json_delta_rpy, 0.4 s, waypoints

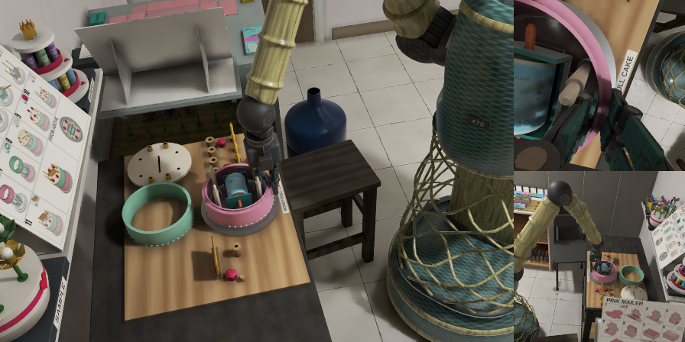R 607 -352 72, -1 2 -100, -76 65 2, 14. Camera 1337 366 1104, -50 -52 -69, -64 76 -11

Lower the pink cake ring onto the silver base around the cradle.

{"arm": {"position": {"x": -0.6, "y": 0.3, "z": -10.3}, "rotation": {"roll": -0.2, "pitch": -0.2, "yaw": 0.0}, "grip": 0.07}}
